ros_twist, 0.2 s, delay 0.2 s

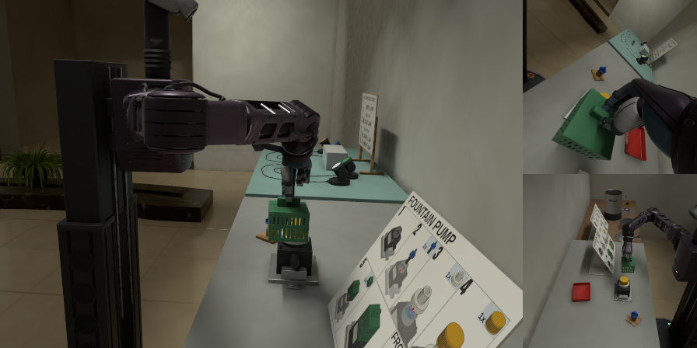R 373 -165 222, 1 0 -100, 4 100 0, 9, tips 12 26 104, 20 47 105, 6 48 105, -9 36 47, -18 35 43. Base. Camera 328 -1035 473, -2 97 -23, 100 2 3

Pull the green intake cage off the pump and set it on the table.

twist: {linear: {x: -0.037, y: -0.148, z: -0.122}, angular: {x: 0.00, y: 0.00, z: 0.00}}
gripper: {position: 0.000}
thumb: {thumb_x: 0.002, thumb_y: -0.005, thumb_z: 0.005}
index: {index_x: 0.000, index_y: 0.006, index_z: 0.001}
middle: {middle_x: -0.001, middle_y: 0.005, middle_z: 0.000}
ring: {ring_x: 0.000, ring_y: 0.000, ring_z: 0.000}
little: {little_x: 0.000, little_y: 0.000, little_z: 0.000}
cmd_vel: {linear: {x: 0.000, y: 0.000}, angular: {z: 0.00}}
